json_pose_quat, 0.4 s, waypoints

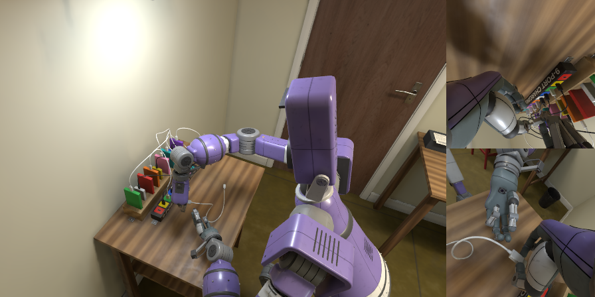R 522 -27 120, 9 -31 -95, -29 90 -32, 4, tips 18 33 106, 18 59 108, 7 45 63, -10 43 56. L 462 -2 114, 74 -61 28, -9 31 95, 20, tips 15 -29 124, 23 -64 125, 7 -65 125, -10 -40 66. Base. Camera 179 590 1049, 24 -71 -66, -92 -38 8
{"right": {"position": [0.522, -0.027, 0.120], "rotation": [0.022, -0.151, 0.975, -0.163], "gripper": 0.004, "thumb": [0.018, 0.033, 0.106], "index": [0.018, 0.059, 0.108], "middle": [0.007, 0.045, 0.063], "ring": [-0.010, 0.043, 0.056]}, "left": {"position": [0.462, -0.002, 0.114], "rotation": [0.751, 0.520, 0.303, 0.273], "gripper": 0.020, "thumb": [0.015, -0.029, 0.124], "index": [0.023, -0.064, 0.125], "middle": [0.007, -0.065, 0.125], "ring": [-0.010, -0.040, 0.066]}, "base": [0.000, 0.000, 0.000]}

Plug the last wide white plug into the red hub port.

{"right": {"position": [0.522, -0.027, 0.121], "rotation": [0.024, -0.151, 0.975, -0.162], "gripper": 0.000, "thumb": [0.019, 0.048, 0.097], "index": [0.021, 0.045, 0.100], "middle": [0.007, 0.044, 0.063], "ring": [-0.010, 0.042, 0.057]}, "left": {"position": [0.466, -0.005, 0.116], "rotation": [0.753, 0.524, 0.301, 0.261], "index": [0.024, -0.064, 0.125], "middle": [0.006, -0.065, 0.125]}}
